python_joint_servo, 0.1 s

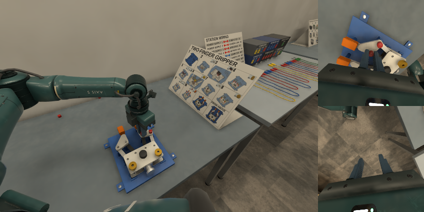R joints 102 77 -87 117 -81 102 -69, 369 -350 199, 0 0 -100, 94 34 0, 44. L joints 86 46 -94 112 -95 85 37, 415 171 69, 0 0 -100, -50 -87 0, 14. Torso joints 347. Base. Head 15 40. Camera 111 21 484, 74 19 -64, 25 -97 0
right.servo_j([1.782, 1.347, -1.517, 2.044, -1.408, 1.783, -1.206])
right.gripper.move(0.044)
left.servo_j([1.503, 0.800, -1.636, 1.963, -1.660, 1.484, 0.648])
left.gripper.move(0.014)
torso.move(0.347)
base.move(0.000, 0.000, 0.000)
head.move(0.255, 0.701)

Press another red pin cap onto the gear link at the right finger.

right.servo_j([1.781, 1.346, -1.517, 2.043, -1.408, 1.783, -1.206])
left.servo_j([1.494, 0.799, -1.641, 1.960, -1.670, 1.476, 0.647])
left.gripper.move(0.007)
head.move(0.254, 0.701)
